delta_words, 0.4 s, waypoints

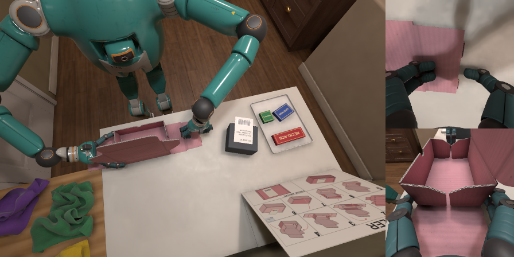R -315 719 182, 85 46 25, 28 0 -96, 126, tips 0 -79 143, 12 73 144, -12 73 145. L 12 749 259, -10 99 -3, 97 10 22, 48, tips 0 33 129, 12 -32 130, -12 -32 130. Base. Camera 751, 0 93 36, 100 0 0

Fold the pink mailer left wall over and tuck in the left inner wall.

R left 1 down 4 near 1 tipaway 1 tipleft 1t500497498i500502500m500502500 L left 20 down 3 near 5 tipaway 0 open 1t500500501i500499500m500499500 B500500500
